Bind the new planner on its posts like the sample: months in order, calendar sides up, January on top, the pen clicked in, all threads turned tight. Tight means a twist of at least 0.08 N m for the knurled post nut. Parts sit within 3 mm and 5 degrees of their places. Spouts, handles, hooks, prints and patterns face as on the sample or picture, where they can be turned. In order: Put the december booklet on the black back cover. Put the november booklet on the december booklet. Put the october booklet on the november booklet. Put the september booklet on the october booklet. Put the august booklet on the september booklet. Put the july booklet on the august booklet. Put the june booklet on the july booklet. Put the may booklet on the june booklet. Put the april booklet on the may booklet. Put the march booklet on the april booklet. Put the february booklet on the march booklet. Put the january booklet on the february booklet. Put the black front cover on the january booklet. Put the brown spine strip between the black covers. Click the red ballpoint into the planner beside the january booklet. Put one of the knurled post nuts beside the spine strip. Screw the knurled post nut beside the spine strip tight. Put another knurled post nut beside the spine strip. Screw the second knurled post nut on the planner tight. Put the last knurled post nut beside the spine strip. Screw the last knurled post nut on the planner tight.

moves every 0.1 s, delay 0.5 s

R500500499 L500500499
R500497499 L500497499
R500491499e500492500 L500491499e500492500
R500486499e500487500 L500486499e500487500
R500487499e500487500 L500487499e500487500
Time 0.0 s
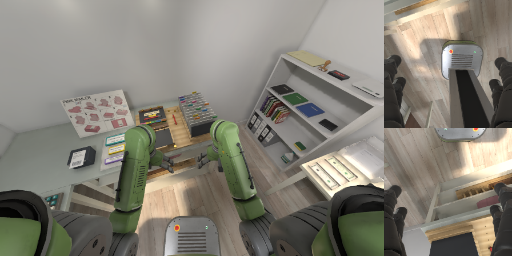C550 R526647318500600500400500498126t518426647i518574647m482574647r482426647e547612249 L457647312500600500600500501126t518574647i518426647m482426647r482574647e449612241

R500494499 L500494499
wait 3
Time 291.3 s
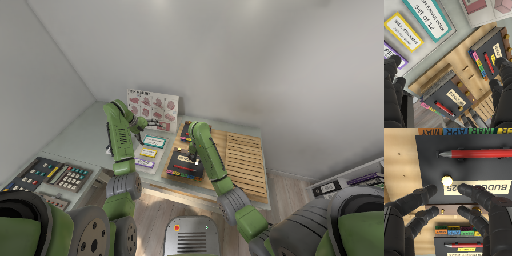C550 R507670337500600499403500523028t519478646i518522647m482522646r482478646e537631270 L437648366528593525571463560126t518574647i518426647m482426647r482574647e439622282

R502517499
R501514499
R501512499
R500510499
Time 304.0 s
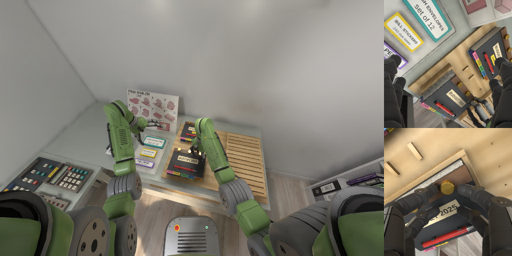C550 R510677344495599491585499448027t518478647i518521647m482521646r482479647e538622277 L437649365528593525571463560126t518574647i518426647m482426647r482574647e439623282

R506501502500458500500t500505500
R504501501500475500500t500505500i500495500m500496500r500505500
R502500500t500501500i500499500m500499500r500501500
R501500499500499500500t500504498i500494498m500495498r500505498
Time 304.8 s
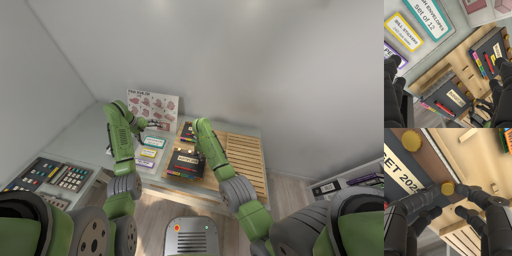C550 R516678345508599492569500572018t518484647i518517647m482517646r482484647e537616277 L437649365528593525571463560126t518574647i518426647m482426647r482574647e439623282

R494499496501548500500m500497499r500503499
R493499497501556500500
R492499499500560500500
R492499501500561500500
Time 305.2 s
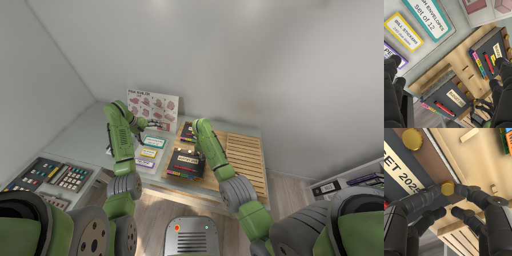C550 R516678345508599491572500569015t518484646i518516646m482508643r482493643e537616277 L437649365528593525571463560126t518574647i518426647m482426647r482574647e439623282

R493499502500561500500
R494499504501561500500
R495499505500561500500
R496499506500561500500
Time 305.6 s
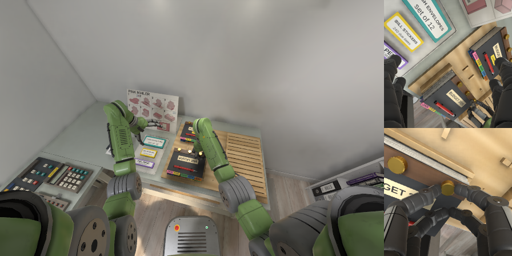C550 R513678343502599489599500516015t518485647i518516646m482507643r482494643e537619277 L437649365528593525571463560126t518574647i518426647m482426647r482574647e439623282

R498499507500561500500
R500499507500561500500
R502499507500561499500
R503499507500560499500t500508497i500488496m500498500r500502500
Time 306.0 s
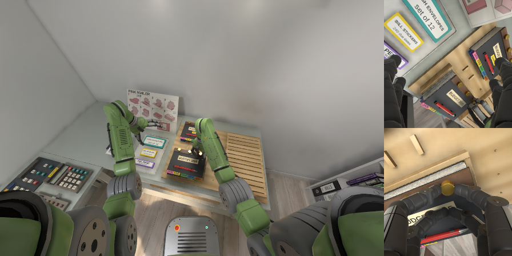C550 R509678345492599492568500426015t518485647i518516646m482507643r482494643e538625276 L437649365528593525571463560126t518574647i518426647m482426647r482574647e439623282

R505499506500560500500
R507499505500561500500
R508499503500561500500i500489496m500499499r500501499
R508499502500561500500t500507497i500490496m500500499
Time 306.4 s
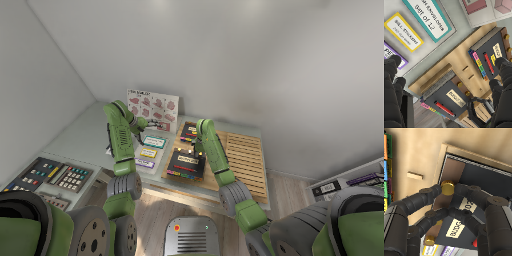C550 R508678348489599501486499401015t518485647i518516646m482507643r482494643e538630275 L437649365528593525571463560126t518574647i518426647m482426647r482574647e439623282

R509500500500561500500t501506497i500491497m500501500r500499500
R509499498500561499500
R509499496500561499500t501508497i499488496m500498500r500502500
R508499495500561500500t500509497i499487495m500496499r500504499
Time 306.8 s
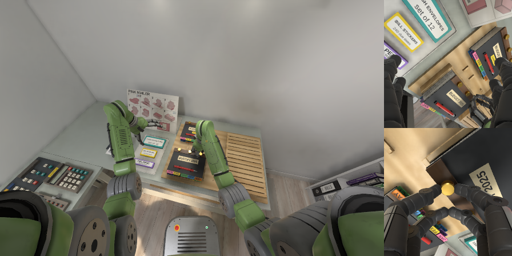C550 R510678351493599508421500438015t518485647i518516646m482507644r482494643e538632275 L437649365528593525571463560126t518574647i518426647m482426647r482574647e439623282

R507499494500561500500i499486495
R505499492500560500500m500496498
R504499491500561500500i500488496m500498499r500502499
R503499491500560500500t500506498i500491497r500501499
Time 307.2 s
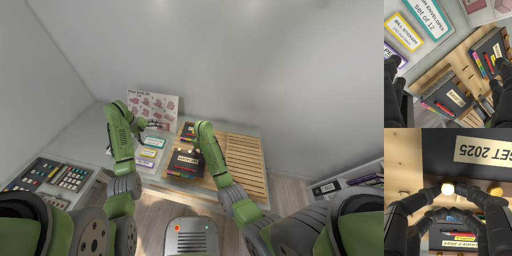C550 R514678352504599510405501532015t519485646i518516647m482508644r482493643e537634275 L437649365528593525571463560126t518574647i518426647m482426647r482574647e439623282

R501499492500553499500t500502499i500497499m500499500r500501500
R500499493500541499500t500499500i500501500m500501500r500499500
R500498498500509500500t500499500m500502500r500499500
R501498503500476501500t500498500i500502500m500502500r500498500
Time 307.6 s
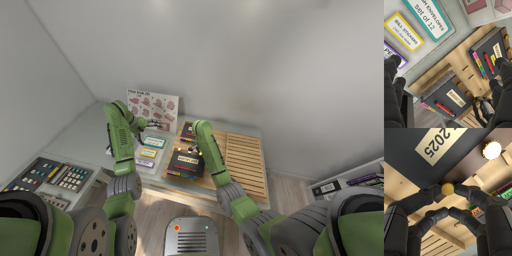C550 R516678350510599504454501589015t518485647i518515646m482507644r482494643e536634277 L437649365528593525571463560126t518574647i518426647m482426647r482574647e439623282

R501498505500453500500t500498500i500502500m500503500r500497500
R500497507500444500500t500495500i500505500m500507501r500492501
R498498507500440500500t500497500i500504500m500509502r500490502
R496499506500439501500m500509503r500490503
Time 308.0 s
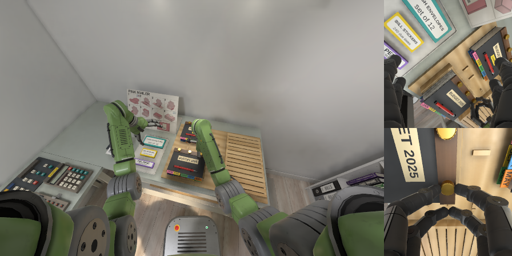C550 R517678346511599496530500595017t518483647i518517647m482508644r482493644e536634278 L437649365528593525571463560126t518574647i518426647m482426647r482574647e439623282

R495500505500439501500m500507502r500493502
R494499504500440500500r500495501
R493499502500440500500
R492499500500439500500
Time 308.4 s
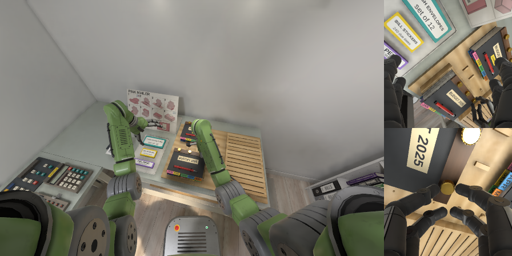C550 R517677350511599503464501593024t518479647i518520647m482512644r482488644e536634277 L437649365528593525571463560126t518574647i518426647m482426647r482574647e439623282

R493500498500439501500m500501500
R493499497500440501500
R494500495500440500500
R494499494501439500500
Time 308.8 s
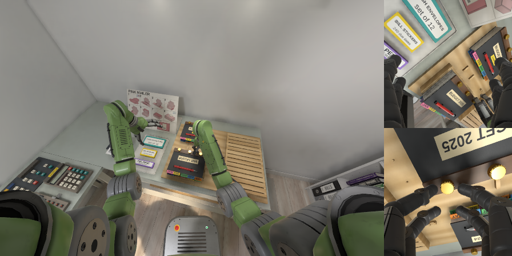C550 R514677352504599510405501531027t518479647i518522647m482520646r482480646e537633275 L437649365528593525571463560126t518574647i518426647m482426647r482574647e439623282

R495499492500439501500
R497499491500440501500
R499499491500440500500
R501500490500439500500
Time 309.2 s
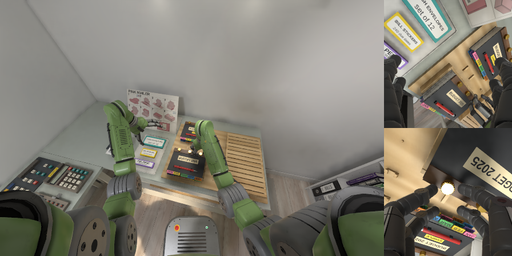C550 R510677352494599508416500446027t518479647i518522647m482521646r482479646e538632275 L437649365528593525571463560126t518574647i518426647m482426647r482574647e439623282

R503500490500439500500
R505499492500439500500
R506499493500439500500
R507499494500439500500
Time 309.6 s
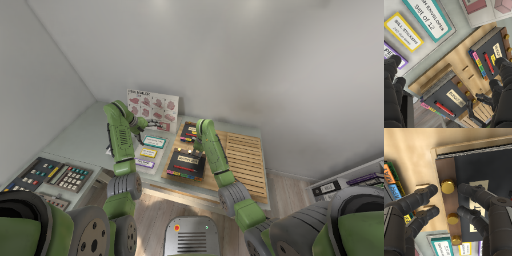C550 R508677348489599501487500401027t518479647i518522647m482521646r482479646e538629276 L437649365528593525571463560126t518574647i518426647m482426647r482574647e439623282

R508499495500439501500
R509499497500440501500
R509500499500439500500
R509501501500440500500t500504500i500497500m500498500r500502500
